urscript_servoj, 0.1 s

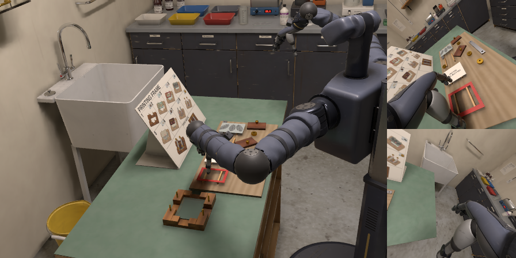R joints 97 54 -63 107 -106 97 -132, 538 -246 293, 0 0 -100, 100 0 0, 96, tips 15 -12 123, 21 106 124, 4 106 125, -13 107 122, -28 104 102. L joints 73 103 -79 119 117 -55 -47, 371 391 86, 0 -1 -100, -61 80 -1, 95, tips 15 8 124, 24 -102 125, 7 -102 125, -10 -40 66, -21 -39 60. Torso joints 656. Base. Camera -607 1228 966, 68 -54 -50, -65 -75 -8
servoj([1.6888, 0.9340, -1.0943, 1.8723, -1.8518, 1.6947, -2.2951]) # right
rq_move(0) # right
set_thumb([0.015, -0.012, 0.123]) # right
set_index([0.021, 0.106, 0.124]) # right
set_middle([0.004, 0.106, 0.125]) # right
set_ring([-0.013, 0.107, 0.122]) # right
set_little([-0.028, 0.104, 0.102]) # right
servoj([1.2801, 1.8017, -1.3864, 2.0743, 2.0486, -0.9553, -0.8158]) # left
rq_move(3) # left
set_thumb([0.015, 0.008, 0.124]) # left
set_index([0.024, -0.102, 0.125]) # left
set_middle([0.007, -0.102, 0.125]) # left
set_ring([-0.010, -0.040, 0.066]) # left
set_little([-0.021, -0.039, 0.060]) # left
set_torso([0.656])
set_base([0.000, 0.000, 0.0000])

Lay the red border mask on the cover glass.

servoj([1.6893, 0.9351, -1.0936, 1.8741, -1.8506, 1.6957, -2.2943]) # right
servoj([1.2505, 1.7583, -1.4292, 2.0531, 2.0500, -0.9240, -0.9111]) # left
